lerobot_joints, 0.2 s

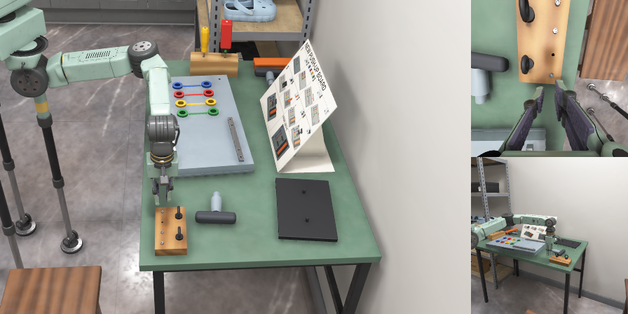R joints -32 101 91 90 79 90 -1, 764 -127 72, -1 1 -100, -83 -56 1, 19. Torso joints 607. Base. Camera 1365 -1124 1197, -28 71 -64, 91 41 6
{"j1.pos": -32.0, "j2.pos": 101.0, "j3.pos": 90.5, "j4.pos": 89.7, "j5.pos": 78.5, "j6.pos": 90.2, "j7.pos": -1.5, "grip.pos": 16, "t1.pos": 606.5, "forward.pos": 0.0, "left.pos": 0.0, "turn_left.pos": 0.0}

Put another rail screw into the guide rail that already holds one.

{"j1.pos": -29.7, "j2.pos": 100.4, "j3.pos": 91.3, "j4.pos": 88.2, "j5.pos": 79.3, "j6.pos": 89.3, "j7.pos": -2.1, "grip.pos": 16, "t1.pos": 606.6, "forward.pos": 0.2, "left.pos": 0.0, "turn_left.pos": 0.0}
